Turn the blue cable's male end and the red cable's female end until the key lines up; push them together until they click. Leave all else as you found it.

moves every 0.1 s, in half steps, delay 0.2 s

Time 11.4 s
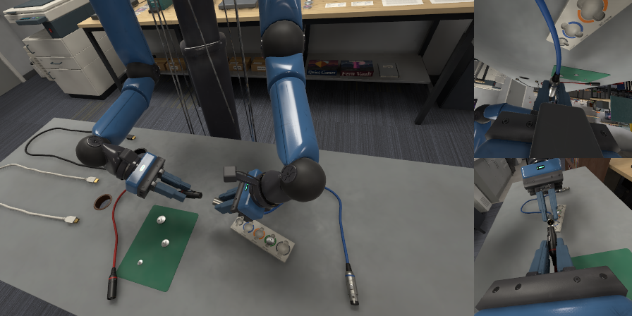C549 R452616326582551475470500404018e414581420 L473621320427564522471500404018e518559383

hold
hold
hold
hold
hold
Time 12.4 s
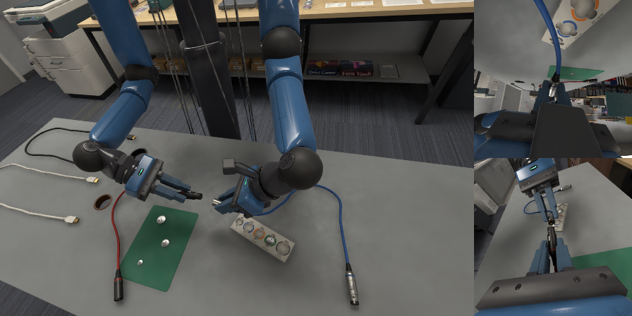C549 R453617325584551483473513405018e413581414 L473621319427568505477482404018e518568395

R501502496540492487500 L494494497437484500500
R501502496540492489500 L497494496436486500500
R501502494542494489500 L497494496433488501500
R501504494542494489500 L495494495433490503500
R501502494540492489500 L495492495433494501500
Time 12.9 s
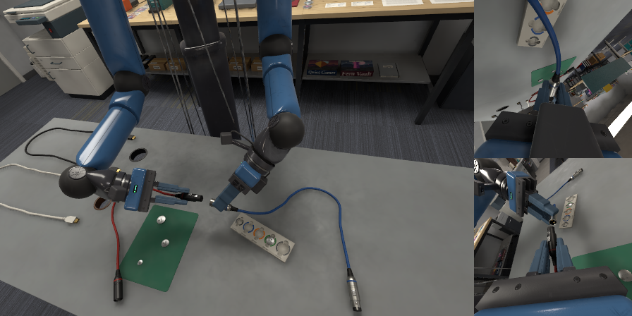C549 R453618324590544507482551416018e411579398 L472619318429556457488431428018e518579423

R501502496538494491500 L497494496437496500500
R501502496536494491500 L496496497443498501500
R501502494532494490500 L496496497447500501500
R503502494529496492500 L496496497449500501500
R503502496529496494500 L498496498452502500500
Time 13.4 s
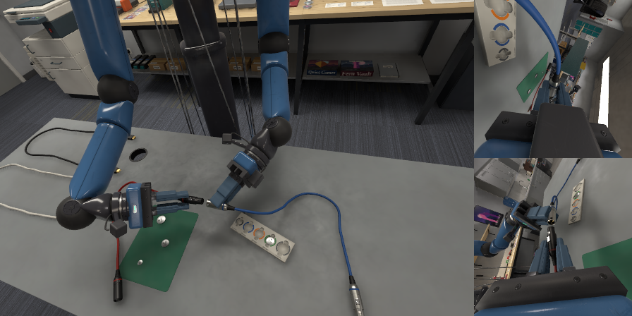C549 R453618322592529526493578438018e409574381 L470617317431523432491403476018e518581433

R500502498525496493500 L498496498458502498500
R500500498519498494500 L498494498468502500500
R500500498512498498500 L498494500478502499500
R500500500508498499500 L500496500486502500500
L500498500492502501500
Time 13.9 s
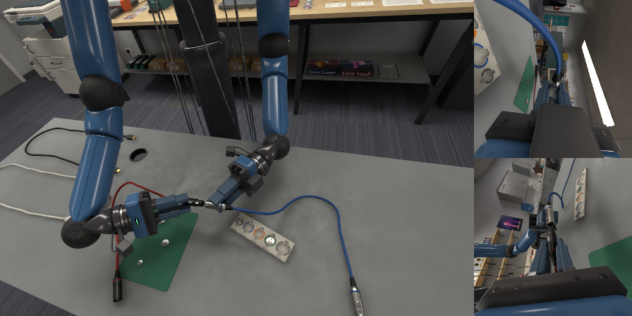C549 R453619322593517534499590456018e408567370 L470617316430500428490401510018e517581429

hold
hold
hold
hold
hold
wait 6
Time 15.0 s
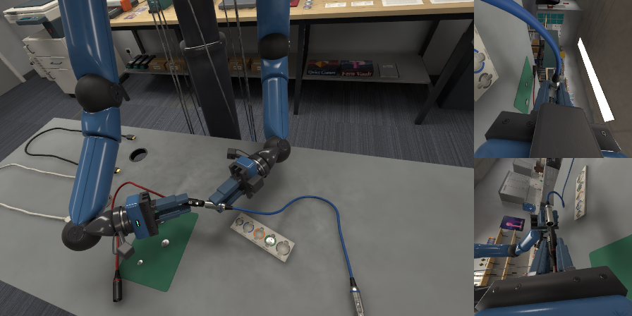C549 R453619322592517534499590457018e407567369 L470617316430497429491401514018e517580428

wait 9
R502498500 L498500502496500499500
R504498499 L496500501494500501500
R506498499 L494500501
R504498499 L496500501
R504500499 L496500503
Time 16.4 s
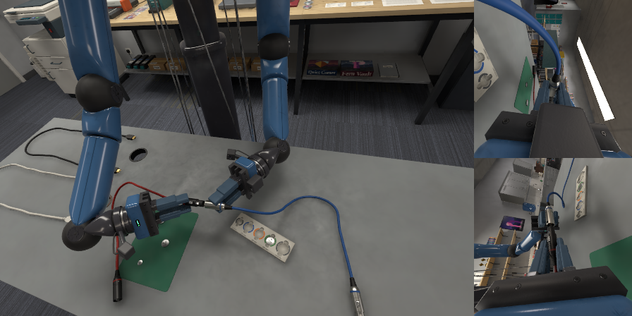C549 R454619321592517534499590457018e408567369 L469617316430495429491402516018e517580427

hold
R502498500 L496498501
R504498499
L496500503
R504498499 L494500503
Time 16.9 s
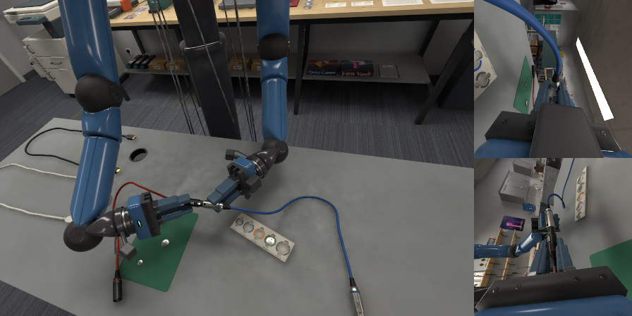C549 R455619321592517534499590457018e408566368 L468617317430495429491402516018e517580427

R504498499
hold
hold
hold
hold
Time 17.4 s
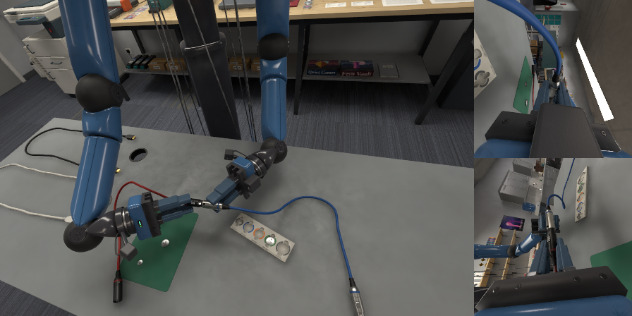C549 R455619321592517535499590457018e408566368 L468617317430495429491402516018e517580428

hold
hold
hold
hold
hold
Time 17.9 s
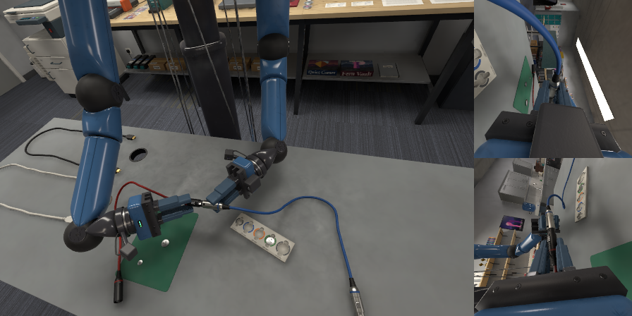C549 R455619321592517535499590457018e408566368 L468617317430495429491402516018e517580428

hold
hold
R502500500 L498500502498502500500
R500500500 L500500502492504503500
R498500502 L502498500485504504500
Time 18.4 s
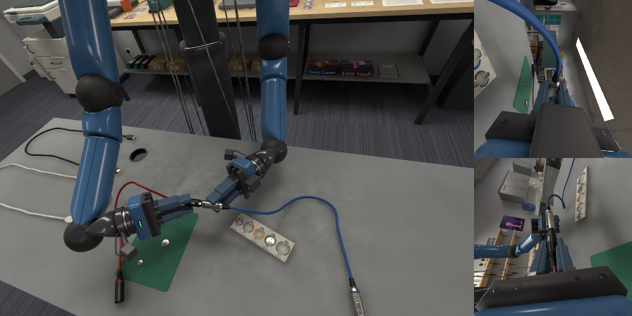C549 R455619321592517535499590457018e408566368 L468617317430495429491402516018e517580428

L502498500488502502500
R498498502502500498500
R498498500
R500498500 L500498500
R502498500 L498498502
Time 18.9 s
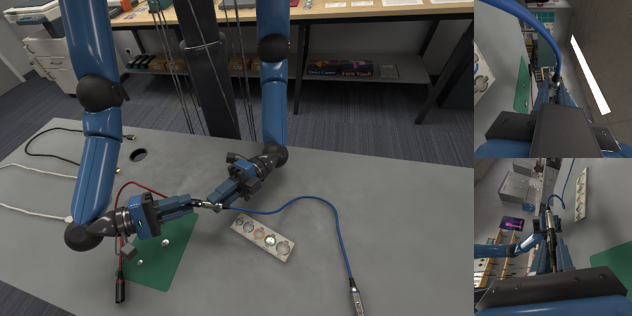C549 R455619321593517534499590457018e408567369 L468617317429488431493403523018e517580424

hold
hold
hold
hold
R506498499 L494500503
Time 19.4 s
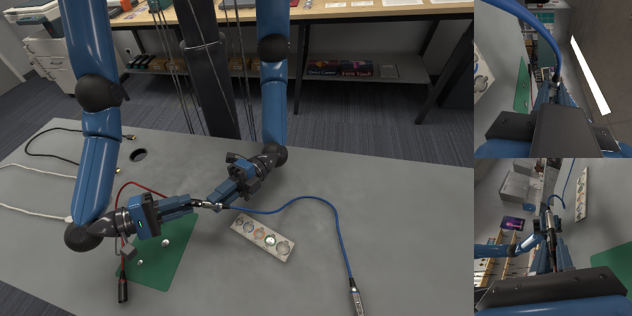C549 R455619321592517534500590457018e408566368 L468617317429488430493403523018e517580424

R508498499 L492500503
R510498497 L487500504
R512496498 L485500506
R512496498 L487500506
R514498498 L485502506
R517498496 L483502506
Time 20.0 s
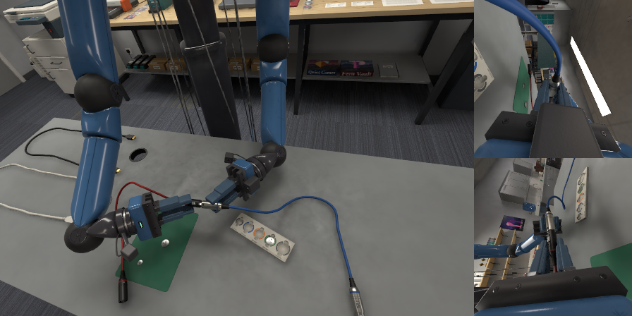C549 R456619321592517535500591458018e408566367 L468617317430488429493403523018e517580424

R514498498 L485502506
R512498498
R512498498 L487500504
hold
hold
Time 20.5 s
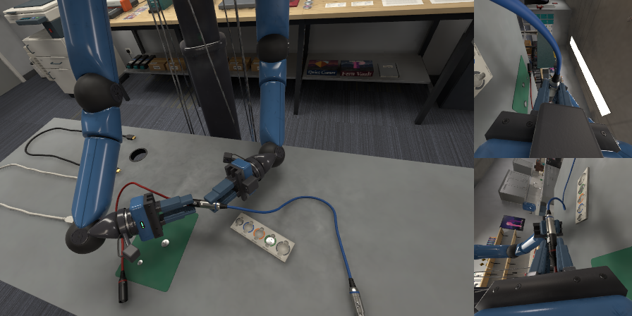C549 R457618320592517535500591458018e409565367 L467617317430488429494403523018e516580424

R508500501 L491502505
R504500501 L496500503
R500500502 L500500500
R496500501 L504498499
R494500503 L506498499
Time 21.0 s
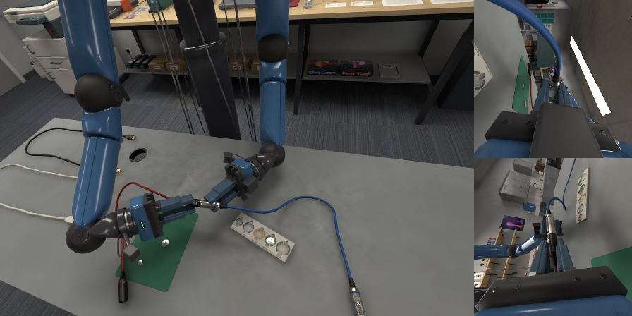C549 R457618320592516534500590457018e409566367 L466617317429488430493403523018e516580424

R494500503 L508498497
hold
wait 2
R496498501 L504498499500498500529
R498498500 L502498500
hold
